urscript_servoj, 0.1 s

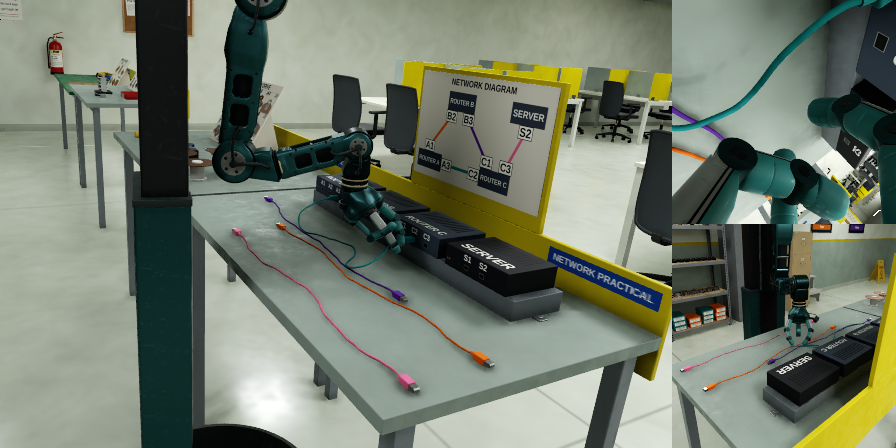R joints 14 -13 122 0 -107 21, 370 -108 934, 54 -38 -75, 61 -44 66, 39, tips 0 30 106, 24 14 152, -24 14 153. Torso joints 812. Base. Camera -152 -1222 1369, 31 90 -30, 95 -31 7
servoj([0.2493, -0.2339, 2.1208, 0.0029, -1.8612, 0.3707])
rq_move(187)
set_thumb([0.000, 0.030, 0.106])
set_index([0.024, 0.014, 0.152])
set_middle([-0.024, 0.014, 0.153])
set_torso([0.812])
set_base([0.000, 0.000, 0.0000])

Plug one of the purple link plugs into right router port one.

servoj([0.2625, -0.2242, 2.0973, -0.0095, -1.8506, 0.5195])
set_index([0.024, 0.014, 0.153])
set_middle([-0.024, 0.013, 0.153])
